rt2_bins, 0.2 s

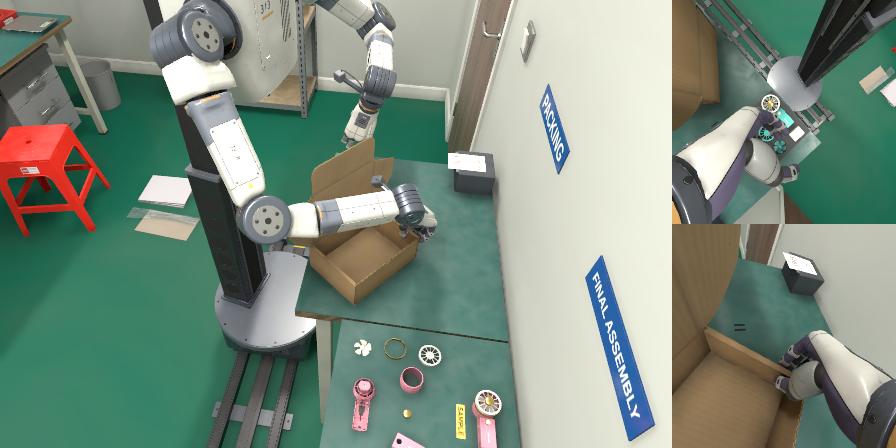R 489 -37 69, -17 -1 -99, 45 89 -9, 5, tips 15 36 124, 20 55 125, 4 56 125, -13 57 120, -29 53 109. L 245 200 182, -29 66 -69, 11 74 66, 48, tips 15 -15 124, 24 -78 126, 6 -78 125, -10 -40 66, -22 -39 59. Base. Camera 594 -854 965, -24 64 -73, 93 36 1

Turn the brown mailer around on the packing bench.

0 135 121 128 128 129 104 255 128 128 128 128 128 128 128 128 128 128 128 128 128 128 128 128 128 128 128 128 128 128 128 128 128 128 128 128 128 128 128 128 128 128 128 128 128 128 128 128
